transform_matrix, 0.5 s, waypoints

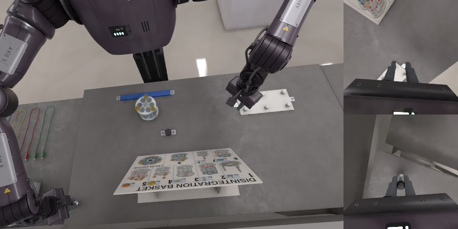R 598 -387 35, 1 0 -100, -94 -35 -1, 17. L 330 337 157, 0 0 -100, -84 -54 0, 25. Base. Camera 605 92 790, -40 -2 -92, 14 99 -9
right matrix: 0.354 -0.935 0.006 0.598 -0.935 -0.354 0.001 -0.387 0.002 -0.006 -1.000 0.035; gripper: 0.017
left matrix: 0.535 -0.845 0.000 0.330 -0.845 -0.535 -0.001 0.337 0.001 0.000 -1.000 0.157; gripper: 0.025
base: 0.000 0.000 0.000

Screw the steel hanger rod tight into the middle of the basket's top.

right matrix: 0.775 -0.632 0.006 0.535 -0.632 -0.775 -0.001 -0.325 0.005 -0.003 -1.000 0.088; gripper: 0.010
left matrix: 0.535 -0.845 -0.001 0.330 -0.845 -0.535 -0.001 0.337 0.000 0.001 -1.000 0.157
